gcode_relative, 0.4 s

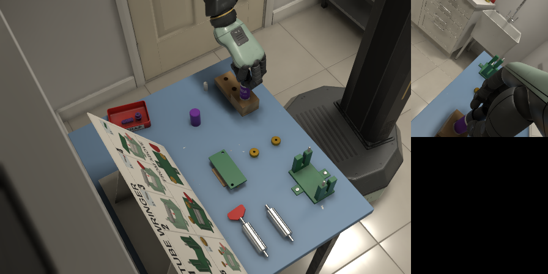R 539 151 128, 0 0 -100, -28 96 0, 19, tips 20 35 148, 31 72 150, 7 74 149, -13 52 67. Base. Camera 900 868 1036, -17 -53 -83, -93 37 -4

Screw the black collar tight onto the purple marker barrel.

G91 G1 X1.6 Y12.0 Z-0.5 A-4.5 B-0.6 C-14.4 S4.5
M100 (thumb) -0.4 2.2 -0.8
